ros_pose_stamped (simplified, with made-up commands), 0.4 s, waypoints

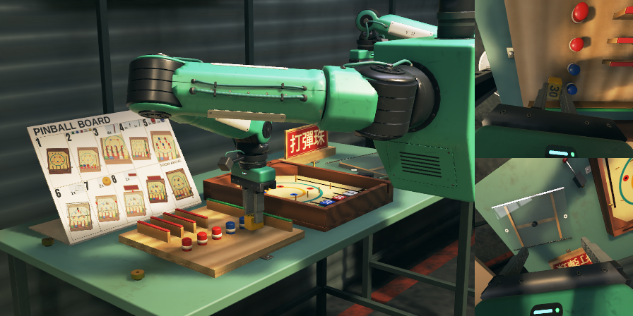R 557 -505 249, 0 0 -100, 29 96 0, 110. L 434 189 35, 0 0 -100, 98 -19 0, 25. Base. Camera -506 1270 519, 66 -72 -23, -74 -67 -2
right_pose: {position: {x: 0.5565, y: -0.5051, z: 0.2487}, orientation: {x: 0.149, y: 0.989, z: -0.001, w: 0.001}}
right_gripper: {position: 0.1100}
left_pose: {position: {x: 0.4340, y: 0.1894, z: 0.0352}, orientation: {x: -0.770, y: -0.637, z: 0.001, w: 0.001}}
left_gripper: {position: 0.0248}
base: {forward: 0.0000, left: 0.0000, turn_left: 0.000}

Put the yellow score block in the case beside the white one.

right_pose: {position: {x: 0.5563, y: -0.5050, z: 0.2488}, orientation: {x: 0.149, y: 0.989, z: -0.001, w: 0.001}}
left_pose: {position: {x: 0.4265, y: 0.1311, z: 0.0826}, orientation: {x: -0.762, y: -0.647, z: 0.000, w: 0.000}}
left_gripper: {position: 0.0000}
